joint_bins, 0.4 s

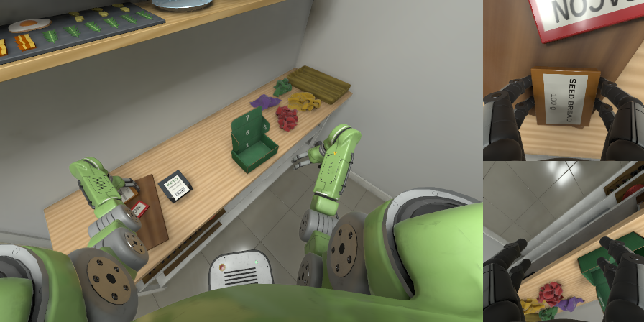R joints 30 -12 56 74 140 137 13, 483 -375 1017, 24 8 -97, 0 100 9, 110, tips 18 -63 147, 18 63 147, -18 63 147, -18 -63 147. L joints 39 32 7 52 143 113 55, 499 529 888, 0 0 -100, -65 76 0, 91, tips 19 56 148, 18 -51 147, -18 -52 148, -18 55 147. Torso joints 826. Base. Camera 104 -9 1661, 56 -7 -83, -13 -99 0

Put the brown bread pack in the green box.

128 128 128 128 128 128 128 221 128 128 128 128 128 128 128 128 128 128 128 128 128 116 148 145 109 162 108 153 128 128 128 128 128 128 128 127 128 128 128 128 128 128 128 128
